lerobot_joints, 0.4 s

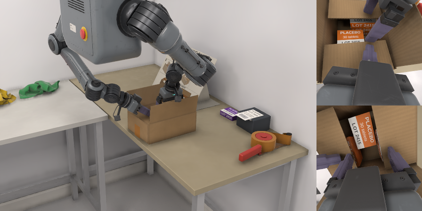R joints 48 -5 -81 63 -61 -34 53, 395 161 119, 3 27 -96, 100 -8 1, 94. L joints -5 50 -77 111 49 -23 31, 307 178 117, 79 -22 -57, -27 -96 0, 0. Torso joints 666. Base. Camera -653 -1362 972, 50 76 -41, 84 -54 1
{"right_j1.pos": 48.0, "right_j2.pos": -4.6, "right_j3.pos": -80.9, "right_j4.pos": 63.2, "right_j5.pos": -60.7, "right_j6.pos": -34.3, "right_j7.pos": 53.4, "right_grip.pos": 100, "left_j1.pos": -4.7, "left_j2.pos": 50.3, "left_j3.pos": -77.1, "left_j4.pos": 111.3, "left_j5.pos": 49.3, "left_j6.pos": -23.2, "left_j7.pos": 31.3, "left_grip.pos": 0, "t1.pos": 665.8, "forward.pos": 0.0, "left.pos": 0.0, "turn_left.pos": 0.0}

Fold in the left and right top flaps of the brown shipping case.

{"right_j1.pos": 47.5, "right_j2.pos": -4.9, "right_j3.pos": -81.3, "right_j4.pos": 61.7, "right_j5.pos": -59.5, "right_j6.pos": -33.6, "right_j7.pos": 52.3, "right_grip.pos": 100, "left_j1.pos": -11.6, "left_j2.pos": 57.1, "left_j3.pos": -79.0, "left_j4.pos": 117.4, "left_j5.pos": 55.6, "left_j6.pos": -18.4, "left_j7.pos": 28.9, "left_grip.pos": 2, "t1.pos": 665.6, "forward.pos": 0.0, "left.pos": 0.1, "turn_left.pos": 0.0}
